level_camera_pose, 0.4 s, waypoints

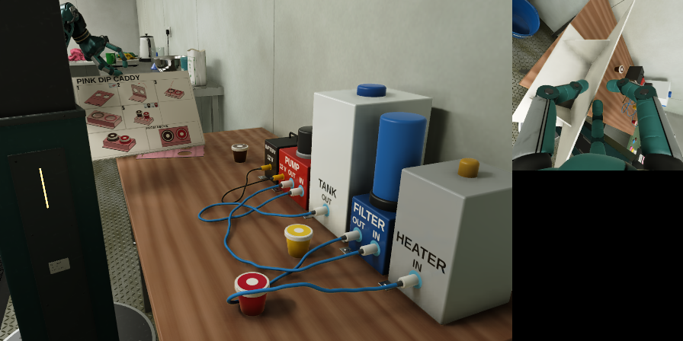R -498 166 1520, 75 66 -4, 40 -50 -77, 33, tips 0 -25 153, 22 12 152, -21 12 153. Base. Camera 450, 0 35 94, 100 0 0
R376542630575566496540450423033t500500500i500500500m500500500 B500500500

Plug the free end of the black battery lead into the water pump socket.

R388552629575566496540450423022t500506500i495497500m507496500
